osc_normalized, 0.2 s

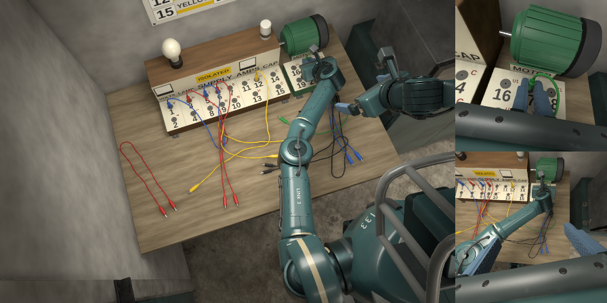R 400 -41 1260, 53 8 -84, 26 -96 7, 110. L 708 -73 935, 76 -1 -65, -1 -100 0, 11. Base. Camera 80 329 2051, 34 -3 -94, -30 -95 -8

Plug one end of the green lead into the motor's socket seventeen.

[0.000, 0.000, 0.000, 0.000, 0.000, 0.000, -1.00, -0.004, 0.005, -0.050, -0.008, 0.023, 0.014, 1.00, 0.000, 0.000, 0.000]
